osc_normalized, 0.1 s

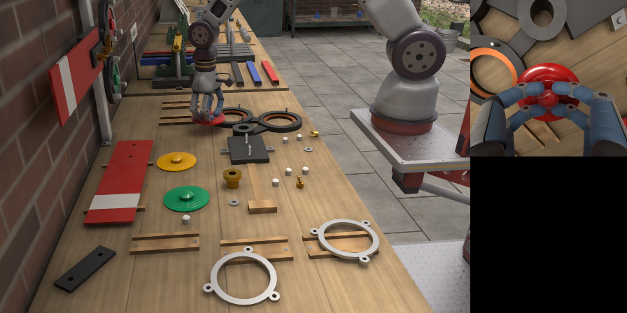R 812 -149 44, -1 1 -100, 50 86 0, 10, tips 19 -13 130, 18 13 131, -18 11 130, -18 -12 130. Base. Camera 833 1012 522, -8 -88 -47, -100 9 -1

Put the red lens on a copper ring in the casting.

[-0.091, -0.099, 0.000, 0.002, -0.005, 0.013, 1.00, 0.000, 0.000, 0.000, 0.000, 0.000, 0.000, 0.000, 0.000, 0.000, 0.000, 0.000, 0.000, 0.000, 0.000, 0.000]
